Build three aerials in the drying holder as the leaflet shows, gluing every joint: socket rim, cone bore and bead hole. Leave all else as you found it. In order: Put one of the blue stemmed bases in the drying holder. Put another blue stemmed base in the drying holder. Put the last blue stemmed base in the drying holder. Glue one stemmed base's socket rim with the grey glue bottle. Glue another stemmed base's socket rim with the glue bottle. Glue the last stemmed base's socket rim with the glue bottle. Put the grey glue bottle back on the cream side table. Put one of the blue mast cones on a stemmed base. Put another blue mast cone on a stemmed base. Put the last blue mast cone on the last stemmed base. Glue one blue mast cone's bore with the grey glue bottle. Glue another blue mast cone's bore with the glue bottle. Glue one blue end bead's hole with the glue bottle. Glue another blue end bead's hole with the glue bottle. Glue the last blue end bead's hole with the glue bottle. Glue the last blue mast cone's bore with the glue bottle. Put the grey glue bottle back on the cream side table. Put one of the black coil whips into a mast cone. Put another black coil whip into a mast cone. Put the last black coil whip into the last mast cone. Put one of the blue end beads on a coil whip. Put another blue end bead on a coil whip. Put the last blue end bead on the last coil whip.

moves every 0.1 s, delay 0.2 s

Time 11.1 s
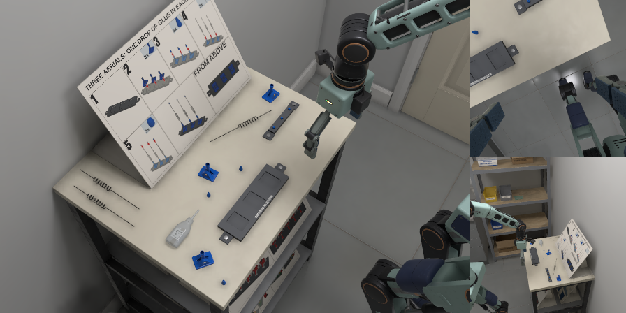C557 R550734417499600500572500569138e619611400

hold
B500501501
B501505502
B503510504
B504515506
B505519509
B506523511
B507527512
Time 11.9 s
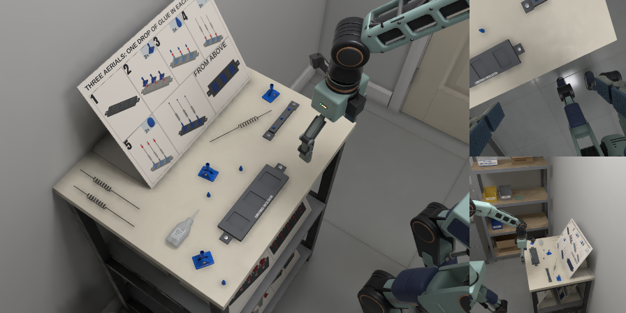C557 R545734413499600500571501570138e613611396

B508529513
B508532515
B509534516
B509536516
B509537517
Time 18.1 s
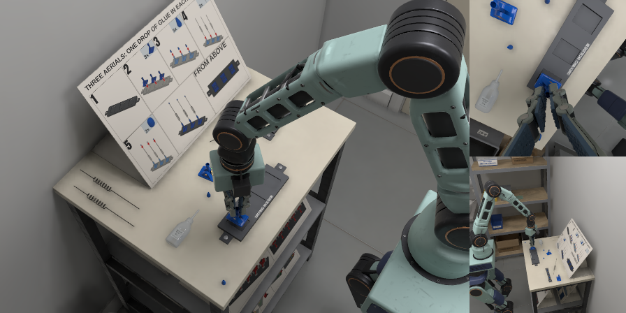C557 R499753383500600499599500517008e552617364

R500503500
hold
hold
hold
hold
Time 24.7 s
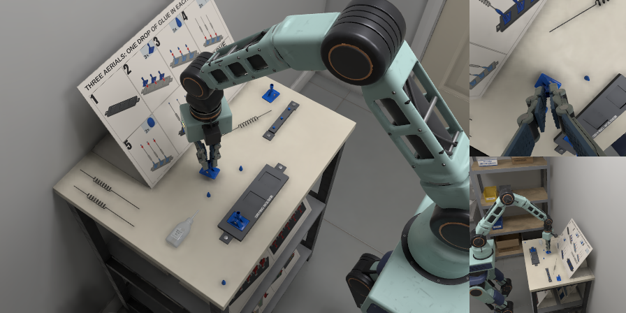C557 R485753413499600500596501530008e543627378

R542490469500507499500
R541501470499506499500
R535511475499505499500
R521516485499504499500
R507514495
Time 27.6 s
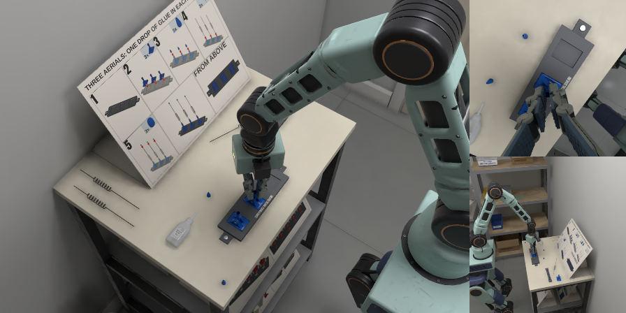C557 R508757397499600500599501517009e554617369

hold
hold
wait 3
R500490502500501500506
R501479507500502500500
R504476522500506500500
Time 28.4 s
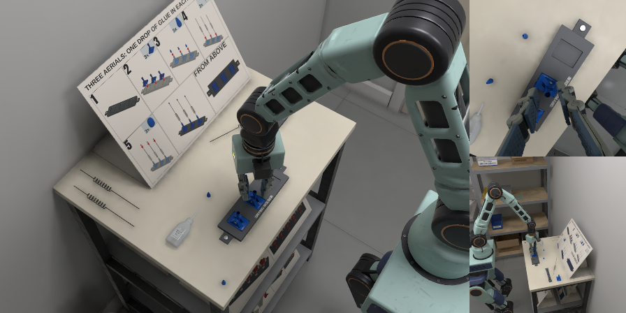C557 R508757397499600500599501517031e555617369

R507479538499510499500
R508483549498513499500
R509488553499514499500
R509493554500514500500
R509496556500514500500
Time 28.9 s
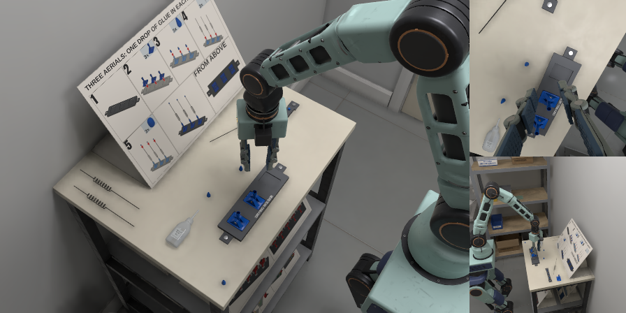C557 R511746415499600499600501500036e559616374

R509500556500513500500
R509502556500512500500
R509503555501512500500
R510503556501511500500
R509503556501510500500
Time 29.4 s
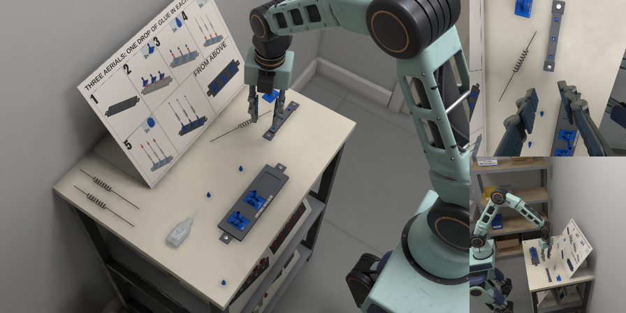C557 R516745445499600498597500475036e554624389

R509502554502509500500
R507505545502507501500
R505508533502505501500
R503511518
R501512506501501500500
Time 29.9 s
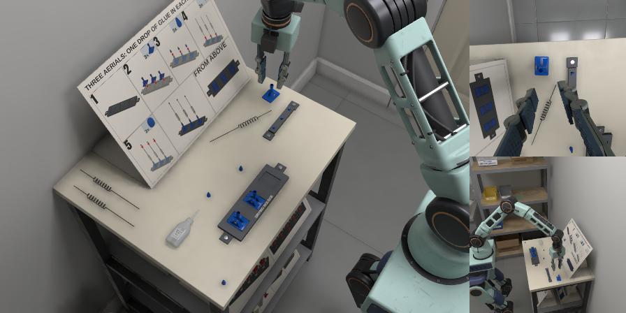C557 R521747473499600499591501459036e552636404

R500508500
hold
hold
hold
hold
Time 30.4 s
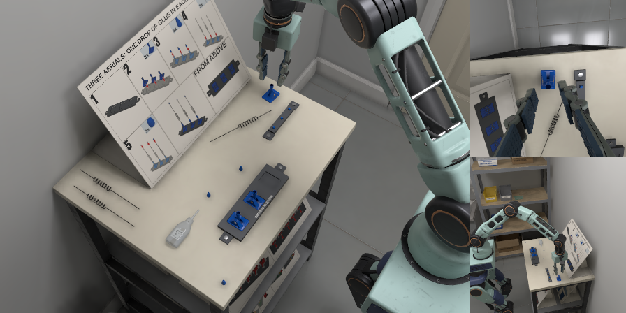C557 R521751476499600500591501458036e551638405

R500512500500500500490
R500522500
R500521500
R500512500
R501505500
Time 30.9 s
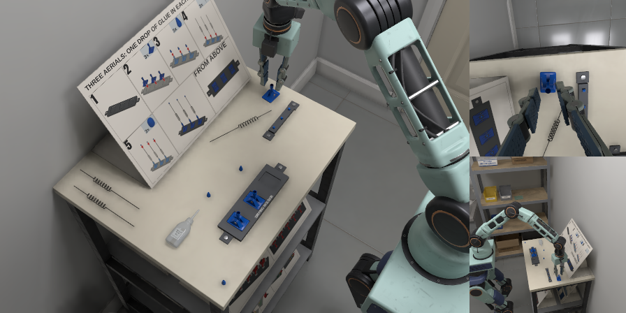C557 R521757476499600500591501458026e550641407

hold
hold
R500500500500500500474
hold
hold
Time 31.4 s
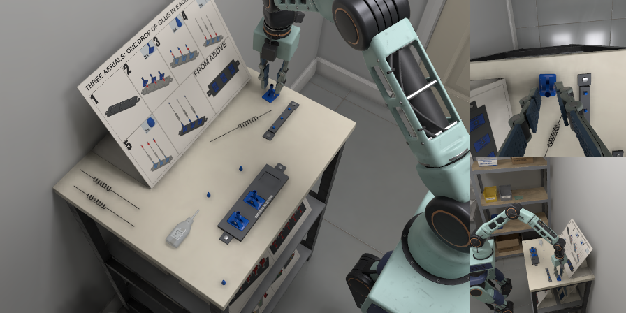C557 R521759476499600500591501458024e550642408

hold
hold
hold
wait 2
R500490498500498500500
R499480493500495500500
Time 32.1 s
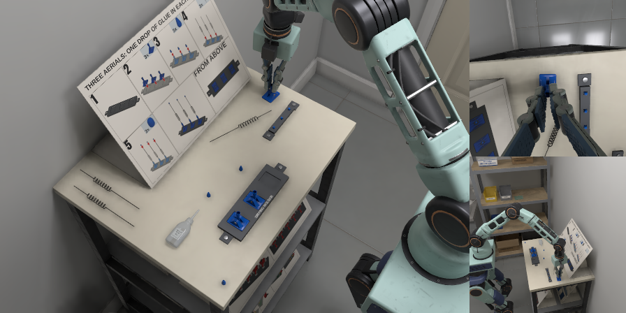C557 R521759476499600500591501458008e550642408

R498476479500487500500
R498477465499477500500
R498480457499471500500
R497484454499470500500
R497489455499470500500
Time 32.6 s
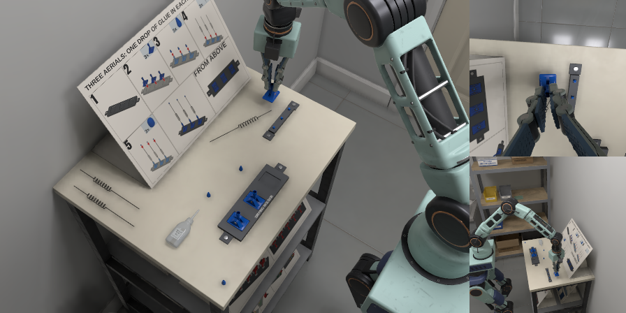C557 R521748465498600500599502483008e555629397

R497492455499469500500
R498495456499468500500
R498498457499469499500
R497501458499469499500
R497504458499469500500
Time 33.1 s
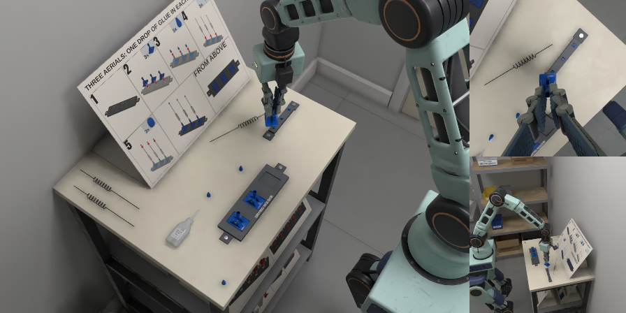C557 R519744440499600499591502541008e563619385

R497507459500469500500
R497510460500470500500
R498515461500471500500
R498518465500474500500
R499518478500484500500
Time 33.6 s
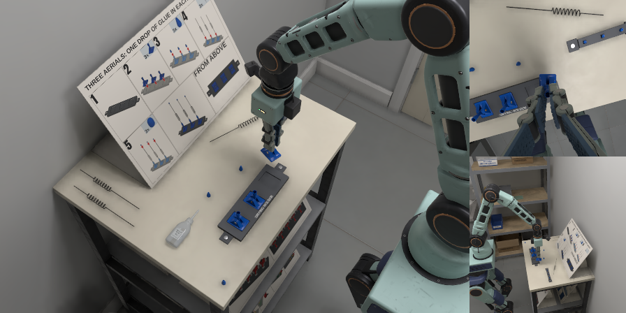C557 R518747418500600499553501585008e565615378

R500516492500494500500
R500511499
R500506501
R500503501
hold
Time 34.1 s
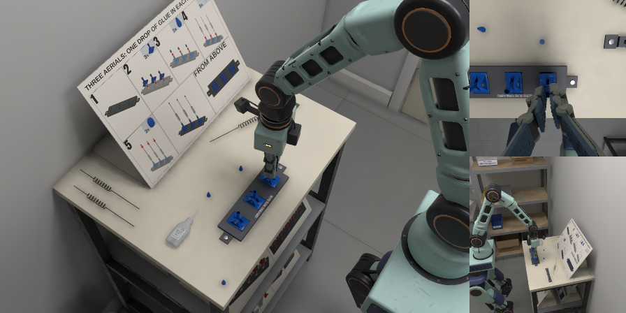C557 R518756410500600500535500594008e562617379

R500500500
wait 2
R500501500
R500503500
R500504500
R500503500
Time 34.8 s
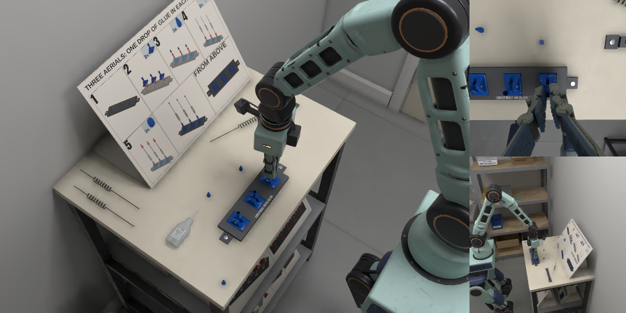C557 R518756410500600500535500594008e562617380

R500502500
hold
R500500500
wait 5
R500500500500500500522
hold
hold
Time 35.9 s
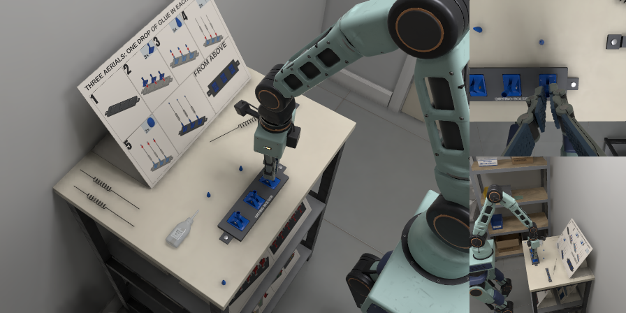C557 R518757410500600500535500594008e561617380

hold
hold
hold
R499490499500499500526
R495480497501497498500
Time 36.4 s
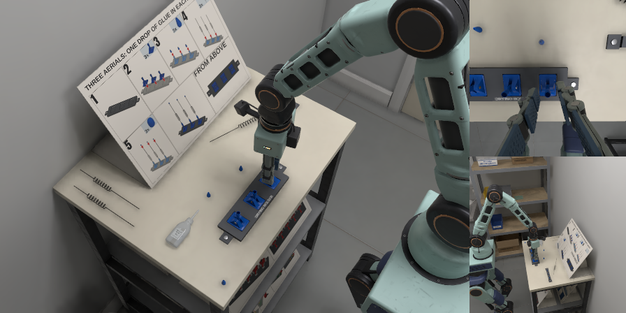C557 R518757410500600500535500594030e561617380

R484477488502489493500
R473481480503481488500
R465486476505477485500
R463492474505476484500
R462497473505475483500
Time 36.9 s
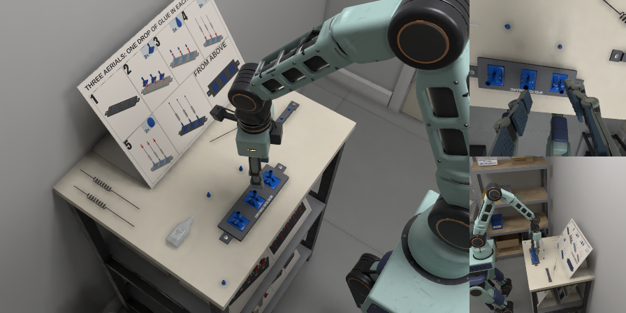C557 R507747402514599506510492599056e556617373

R462502473505474483500
R462505473505474484500
R463506474505475484500
R462507474505475484500
R462508474505475485500
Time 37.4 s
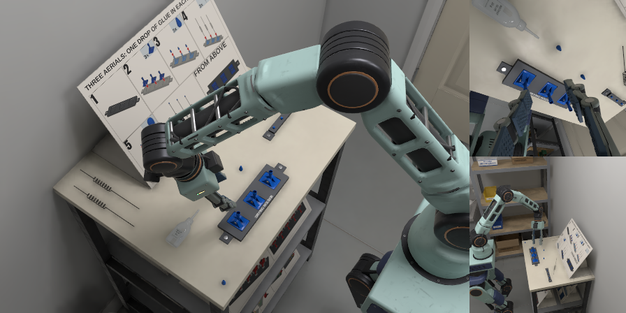C557 R487748387537589528460488591056e531633366

R462507473505474485500
R464506474505475485500
R469508479505479487500
R477511485504485491500
R488513493502491495500
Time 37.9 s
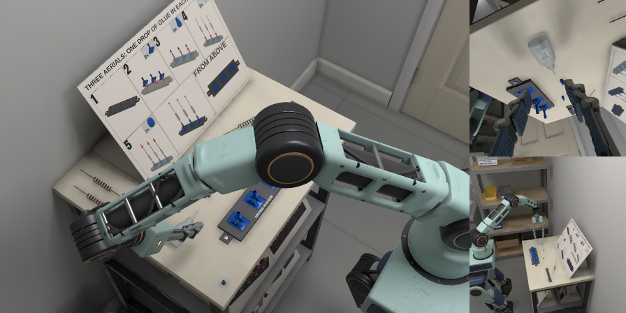C557 R467751373542573554422498563056e513657350

R496513498
R500508501
R500503501
hold
hold
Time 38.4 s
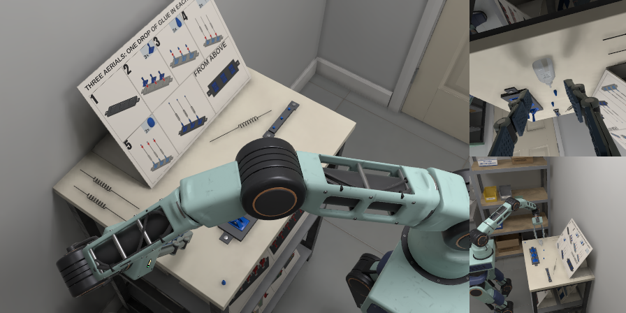C557 R464756371541570559417501556056e510664347

hold
R499506500500501500497
R499513500500502500494
R499518500500502500500
R499519500
R500514500
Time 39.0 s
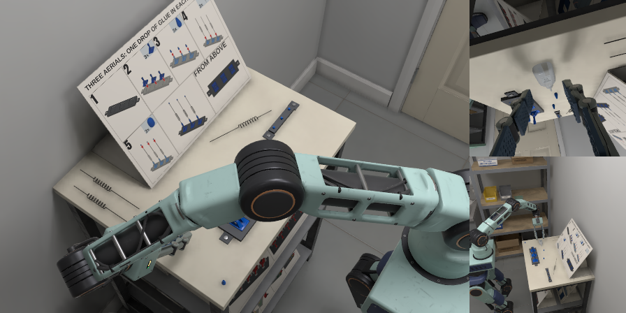C557 R463760371542570558418501558050e508668347

R500508500
hold
hold
R500500500500500501478
hold
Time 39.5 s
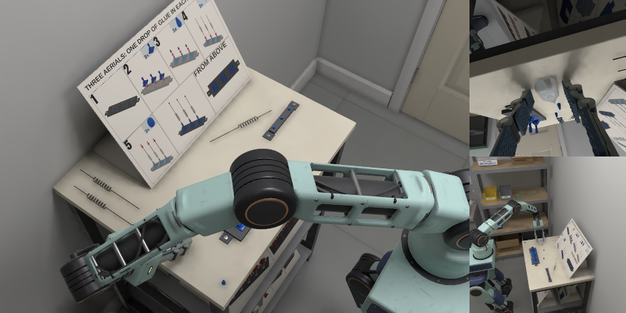C557 R463765371542570558419501558050e508670347

hold
hold
hold
hold
hold
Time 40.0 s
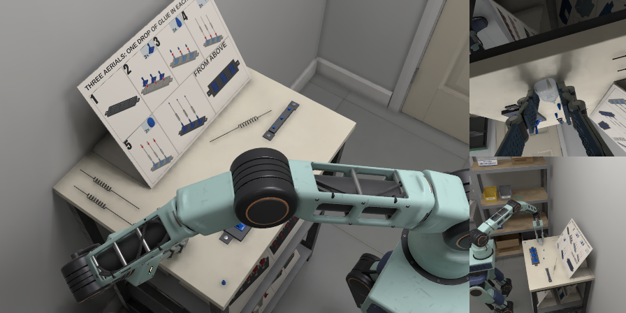C557 R463765371541571558419500558032e508670347

hold
R501488500499500500500
R503477502498500501500
R513474510490498505500
R525477519481497508500
R535475526475496512500
R539475528472496513500
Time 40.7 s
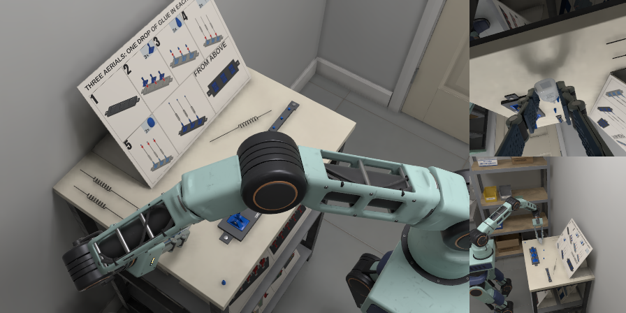C557 R467757374536578551417502556032e517650356

R541474528470495513500
R540474528470495513500e572455536
R538475527472496513500e563467520
R536477526473496512500e554479519
R535479527473495512500e545491527
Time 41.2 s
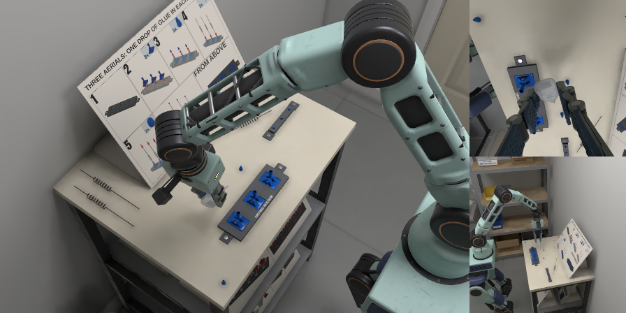C557 R489743390510599506411507545031e555619377

R536481529472495512500
R538483529471495513500
R539487529470494514500
R536493528471495514500
R528502522478496511500
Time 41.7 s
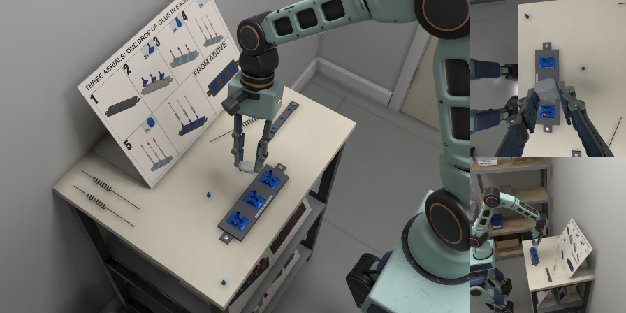C557 R509732405489589456406505534031e576620396

R518508513486497507500
R507509505
R501506502
R500503500500500500500
hold
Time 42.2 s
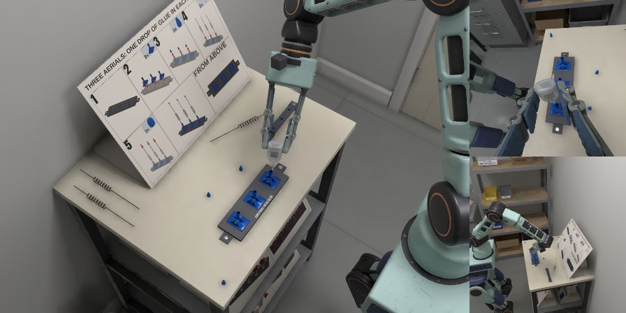C557 R520734413481571433404500528031e581630411

hold
hold
R499501501
R499503501
hold
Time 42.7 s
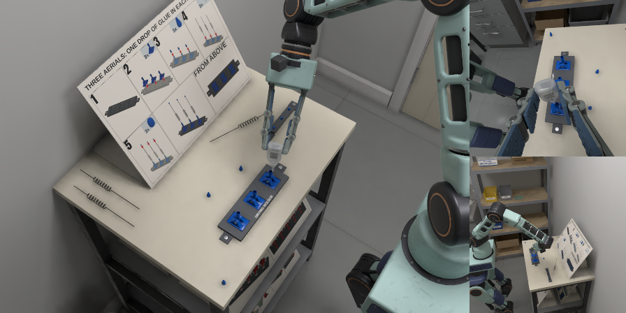C557 R520735413480571433404500528031e581630411

hold
R500500500500500500492
hold
hold
hold
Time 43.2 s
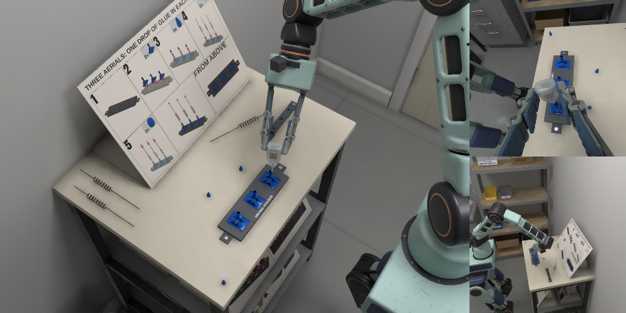C557 R520735414480571432404500528031e581631412

hold
hold
hold
hold
R500500500500500500506
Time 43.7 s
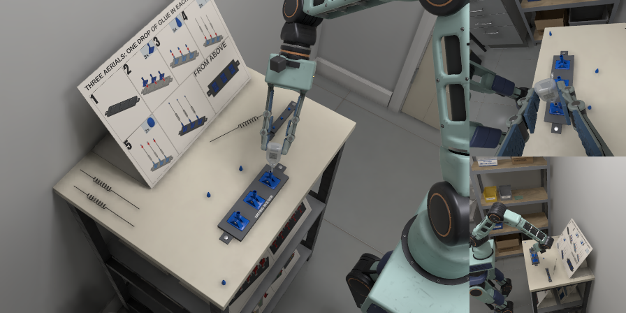C557 R520735414480571432404500528031e581631412

hold
hold
hold
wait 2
R497496496
R493493490
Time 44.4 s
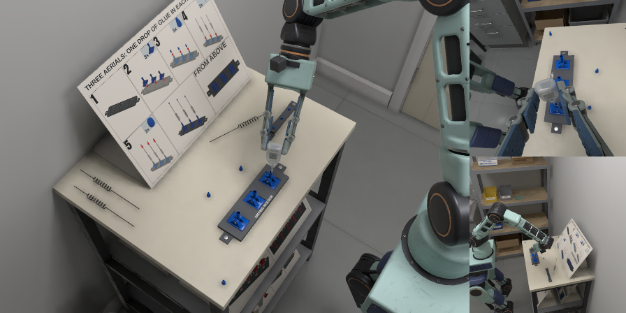C557 R520735414480571432404500528031e581631412

R486494480
R480498473
R482501475
R486503481
R492504489
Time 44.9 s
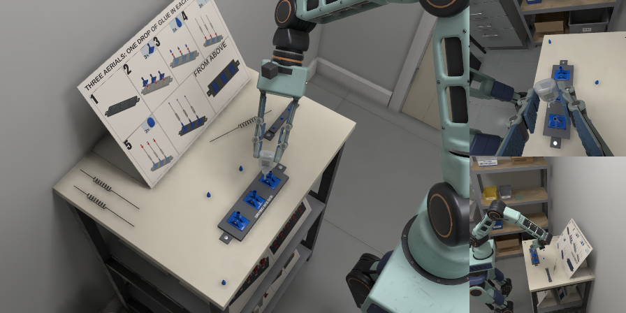C557 R513734404481571433404500528031e578628408

R498504497
R500503500
hold
hold
hold
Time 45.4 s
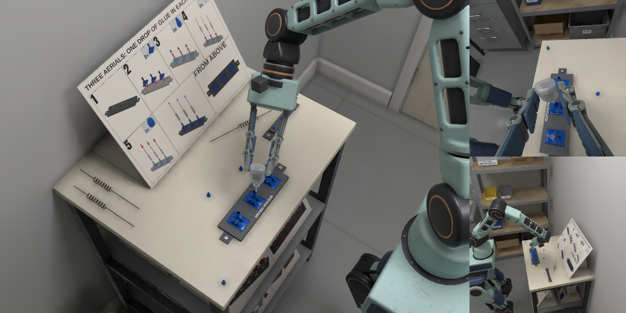C557 R510735400480571432404500528031e577628408

hold
hold
hold
hold
R501500500500500500492
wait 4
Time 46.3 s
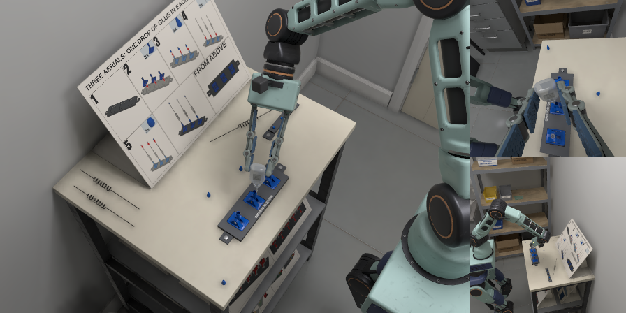C557 R510735400480571432404500528031e577628408

hold
hold
hold
R500500500500500500506
hold
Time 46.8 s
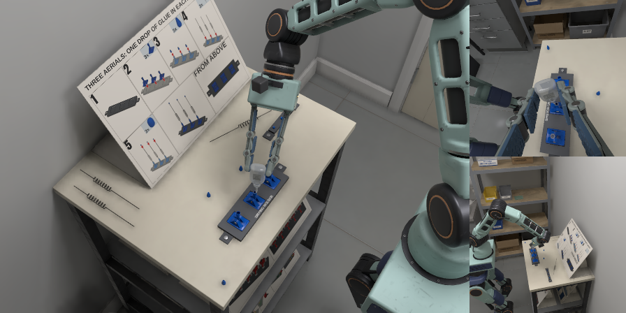C557 R510735400480571432404500528031e577628408

hold
hold
hold
hold
R497496496
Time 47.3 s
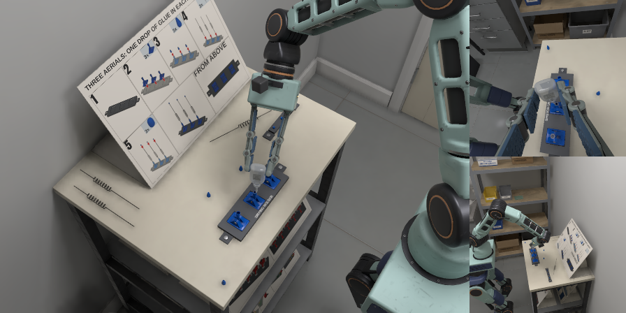C557 R510735400480571432404500528031e577628408

R493493490
R486494481
R481498474
R482502475
R486503480
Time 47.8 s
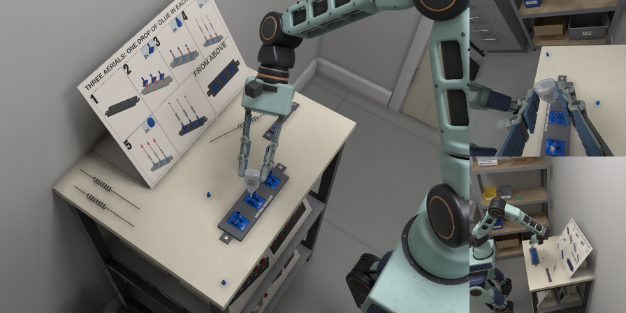C557 R505733393481571432404500528031e575626405

R492504490
R497504496
R500503500
hold
hold
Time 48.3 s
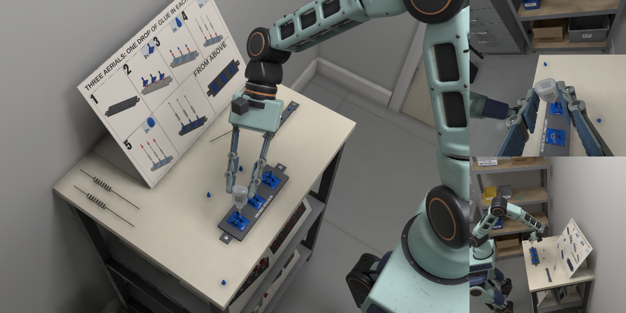C557 R501735387480571432404500528031e572627405

hold
hold
R500500500500500500492
hold
hold
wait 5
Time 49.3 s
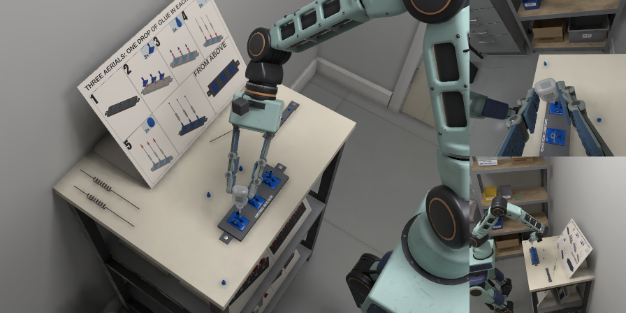C557 R501735387480571432404500528031e573627405

hold
hold
R500500500500500500506
hold
hold
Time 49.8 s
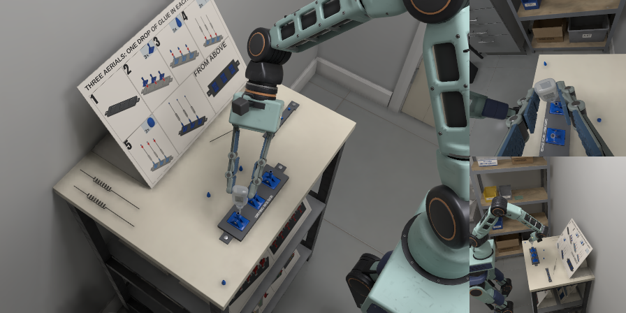C557 R501735387480571432404500528031e573627405

hold
hold
hold
R497493499503500499500
R493488497508501496500
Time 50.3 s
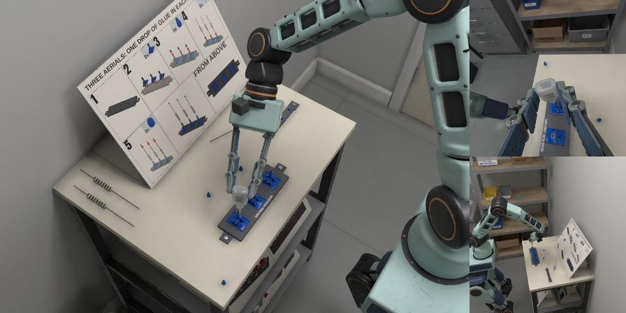C557 R501735387480571432404500528031e573627405

R486493493515503492500
R480501491521504489500
R477507491525504488500
R475511491527505487500
R475515490527505487500
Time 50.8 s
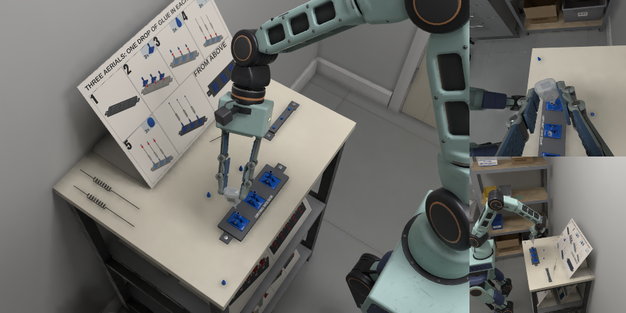C557 R494733384489588454406505533031e566619388

R474518490527505487500
R474521490528505487500
R474523491528504488500
R475524491529504488500
R476524491528505487500
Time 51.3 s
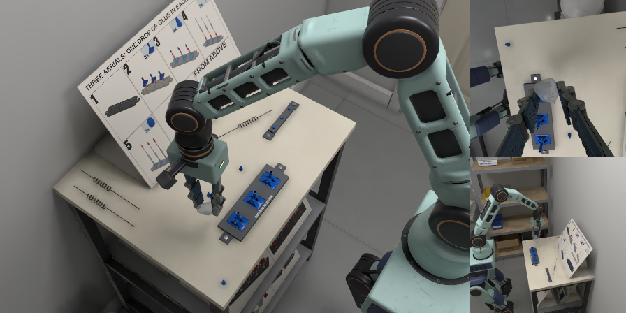C557 R480743378511599502411508545031e542625369

R475523490528505487500
R476523490527504487500
R479524491524504488500
R483525494520503491500
R491521497512501495500
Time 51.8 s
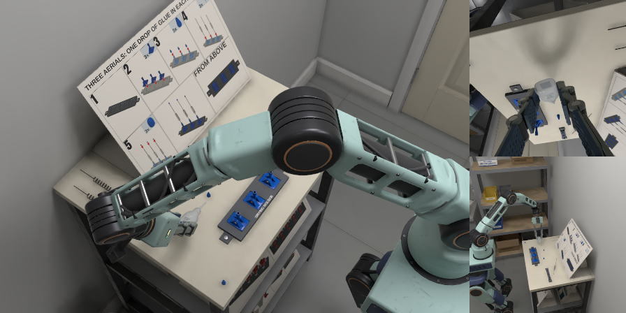C557 R467755373535581547417504556031e513656347

R499516499504500498500
R502510501
R501507501
R500504501
hold
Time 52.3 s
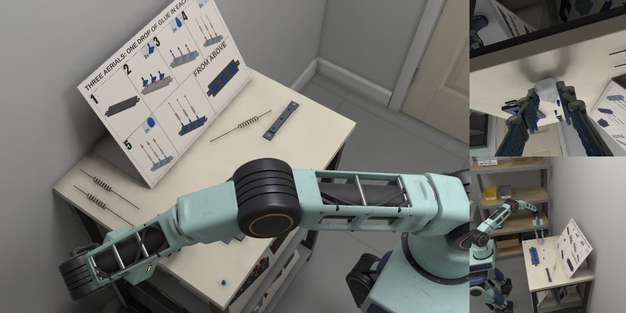C557 R463764371541571558419500558031e508669342

hold
hold
R500501500
R500503500
R500504500
hold
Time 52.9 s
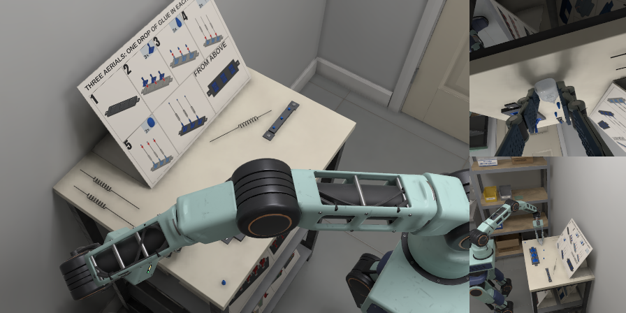C557 R463765372542571557419501558031e508670342

R500500500
hold
hold
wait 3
R500500500500500500518
hold
